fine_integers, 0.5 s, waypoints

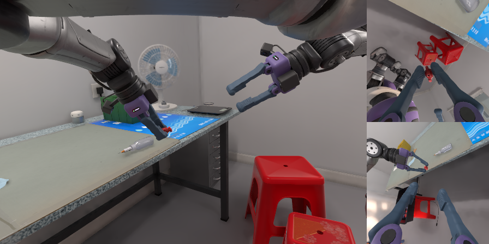R 374 254 191, 26 83 -49, 34 -55 -76, 45. L 435 440 111, 27 -46 -85, 94 -7 34, 15. Camera -107 471 272, 95 -16 -25, -18 -98 -5
37430,25379,19068,-21076,-2236,-5000,4471,43516,44029,11083,19624,16812,-1305,1451

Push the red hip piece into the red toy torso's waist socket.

37214,24811,19470,-21094,-2242,-4973,4471,47835,55249,7817,22114,19187,-593,0
